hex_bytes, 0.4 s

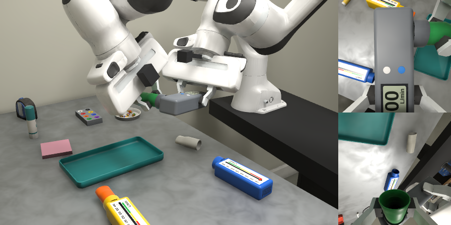R -43 280 773, 50 86 15, 51 -43 75, 30. L 54 290 805, -33 81 -49, -82 0 57, 46. Camera 462, 0 38 93, 100 0 0

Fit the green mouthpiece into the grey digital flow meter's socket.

8048068038008008005958008008008008008008DB
